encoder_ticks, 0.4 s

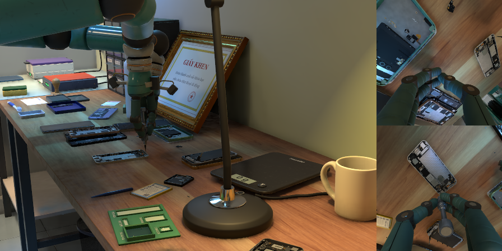R joints 121 56 -96 101 99 -72 22, 509 -111 72, 0 0 -100, 69 73 0, 4, tips 0 -10 145, 12 9 146, -12 13 145. L joints 105 34 -73 59 -79 91 -91, 563 42 38, -28 -12 -95, -70 -65 29, 0, tips 0 6 145, 12 -4 146, -12 -3 146. Torso joints 381. Base. Camera 71 -1256 391, 43 87 -25, 90 -45 -2
3424,2686,955,3202,3171,1227,2303,4,0,-10,145,12,9,146,-12,13,145,3247,2430,1218,2714,1152,3084,1014,0,0,6,145,12,-4,146,-12,-3,146,381,0,0,2048

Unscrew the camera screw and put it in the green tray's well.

3450,2678,924,3196,3187,1246,2842,0,0,9,136,12,0,142,-12,-8,136,3248,2431,1219,2716,1152,3085,1015,0,0,4,144,12,-2,145,-12,-2,146,380,0,0,2048
